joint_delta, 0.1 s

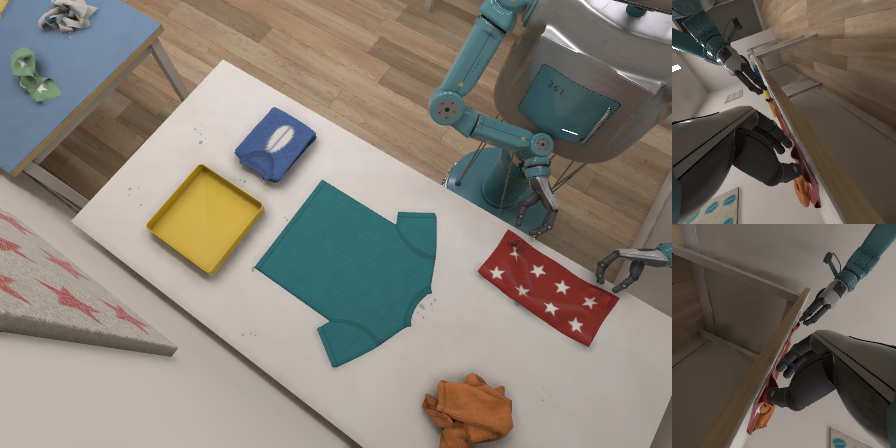R joints 52 8 -112 104 -36 -70 21, 364 109 22, 92 0 -40, 1 100 3, 27, tips 15 26 124, 21 68 126, 4 68 125. L joints -25 24 26 106 105 -55 -158, 376 360 23, 91 0 -41, -2 100 -4, 27, tips 15 -26 125, 21 -68 126, 4 -68 126. Torso joints 307. Base. Camera 989 -15 1196, -25 -25 -94, -62 79 -5

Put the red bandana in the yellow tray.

R501501502504504500499501t500499500i500500500m500500500 L498504500506497502512501t500501500i500500500m500500500 B500500500
